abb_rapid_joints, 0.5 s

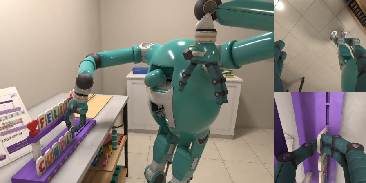R joints 85 39 -77 88 66 -88 -71, 537 -122 82, 24 -21 -95, -72 62 -32, 2, tips 0 -10 146, 12 10 146, -12 9 146. L joints 112 112 -78 131 -61 98 -45, 272 354 325, 0 0 -100, 0 -100 0, 126, tips 0 75 145, 12 -74 147, -12 -74 147. Torso joints 481. Base. Camera 747 715 488, -54 -80 -27, -83 56 0
T_ROB_R: MoveAbsJ [84.6,38.5,-76.8,87.8,65.8,-87.9,-71.1], vmax, fine, tool0;
T_ROB_R: g_MoveTo 2.4;
T_ROB_R: Set_thumb [0.0,-10.0,145.8];
T_ROB_R: Set_index [11.5,9.8,145.7];
T_ROB_R: Set_middle [-11.5,9.1,146.0];
T_ROB_L: MoveAbsJ [112.4,111.6,-78.3,130.6,-60.5,98.4,-45.1], vmax, fine, tool0;
T_ROB_L: g_MoveTo 126.1;
T_ROB_L: Set_thumb [0.0,75.1,145.4];
T_ROB_L: Set_index [11.5,-74.0,146.5];
T_ROB_L: Set_middle [-11.5,-74.0,146.5];
Set_torso [481.0];
Set_base [0.0,0.0,0.0];

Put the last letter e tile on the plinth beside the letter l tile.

T_ROB_R: MoveAbsJ [84.6,38.5,-76.9,87.9,65.7,-88.0,-71.1], vmax, fine, tool0;
T_ROB_R: g_MoveTo 9.3;
T_ROB_R: Set_thumb [0.0,-13.8,145.7];
T_ROB_R: Set_index [11.5,14.0,145.6];
T_ROB_R: Set_middle [-11.5,13.3,146.0];
T_ROB_L: MoveAbsJ [112.5,111.6,-78.2,130.6,-60.5,98.4,-45.1], vmax, fine, tool0;
